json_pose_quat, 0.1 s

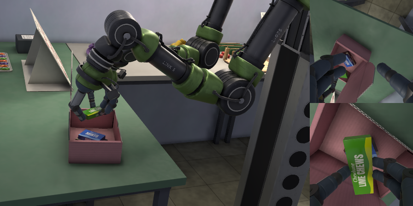R 548 -11 126, 11 9 -99, -64 77 0, 31, tips 0 -24 145, 12 23 146, -12 24 146. L 578 238 230, -7 -36 -93, 87 43 -24, 49, tips 0 34 146, 12 -33 147, -12 -32 147. Base. Camera 640 1152 650, -21 -90 -38, -98 18 13
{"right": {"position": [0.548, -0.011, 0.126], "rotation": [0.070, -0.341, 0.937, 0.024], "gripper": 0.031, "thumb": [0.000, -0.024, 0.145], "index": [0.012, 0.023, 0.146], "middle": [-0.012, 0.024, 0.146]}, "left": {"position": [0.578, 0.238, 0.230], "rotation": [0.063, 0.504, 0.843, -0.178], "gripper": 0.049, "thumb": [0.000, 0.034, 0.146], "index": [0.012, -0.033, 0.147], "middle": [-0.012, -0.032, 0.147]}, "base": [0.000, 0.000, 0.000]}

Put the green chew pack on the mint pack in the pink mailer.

{"right": {"position": [0.557, 0.004, 0.086], "rotation": [0.073, -0.341, 0.937, 0.027], "gripper": 0.016, "thumb": [0.000, -0.011, 0.141], "index": [0.012, 0.012, 0.142], "middle": [-0.012, 0.011, 0.142]}, "left": {"position": [0.624, 0.192, 0.240], "rotation": [0.020, 0.618, 0.770, -0.158], "gripper": 0.043, "thumb": [0.000, 0.031, 0.146], "index": [0.012, -0.030, 0.147], "middle": [-0.012, -0.030, 0.147]}}
